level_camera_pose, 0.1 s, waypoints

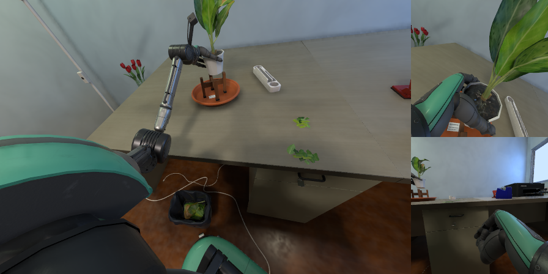R 334 502 -38, -31 57 76, 60 -51 62, 0, tips 21 44 81, 18 47 124, 7 44 75, -10 40 66, -22 39 60. L 0 225 702, 77 51 39, 45 0 -89, 96, tips 16 15 122, 22 -102 124, 3 -92 126, -18 -86 124, -36 -72 111. Base. Head 38 36. Camera 1180, -12 73 67, 99 16 0
R583626241469557576560449562000t500500500i500500500m500500500r500500500l500500500 L500556426577551539545500411096t500500500i500500500m500500500r500500500l500500500 B500500500 E500500

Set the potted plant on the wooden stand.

R584626240469557576560449562000t501500500i500499500r500500501 L497556427577551540546501411081t496489503i500508502m500509499r501509500l504505500 B501500500 E496502
